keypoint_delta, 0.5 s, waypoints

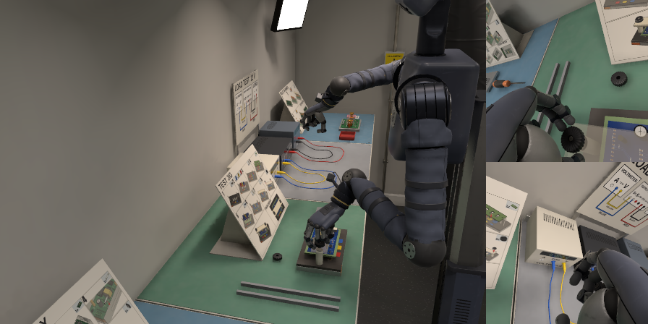R 258 509 1605, 0 100 0, -69 0 72, 24, tips 16 20 106, 16 74 107, 6 43 74, -10 40 66, -21 39 59. L 208 716 1132, 1 100 1, 94 -1 35, 37, tips 15 -21 124, 23 -72 125, 7 -72 126, -10 -40 66, -22 -39 59. Base. Camera 822, -2 36 93, 100 5 0

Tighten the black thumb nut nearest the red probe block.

R500500500502501497496501503t500500500i500500500m500500499r500500500l500500500 L500501504488501522511500472t500500500m500500500r500500500l500500499 B500500500
